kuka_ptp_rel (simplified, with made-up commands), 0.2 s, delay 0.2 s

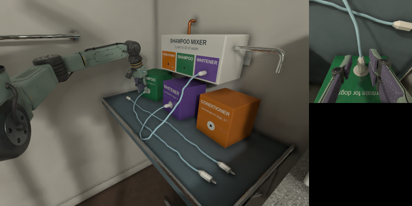R joints -54 95 83 74 -90 -83 -14, 876 169 77, 26 -3 -97, 11 99 0, 33. Torso joints 609. Base. Camera 228 -376 382, 73 53 -43, 58 -82 -2

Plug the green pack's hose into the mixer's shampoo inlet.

PTP_REL {A1 -1.37, A2 2.05, A3 -2.86, A4 5.45, A5 -3.48, A6 -2.74, A7 2.12}
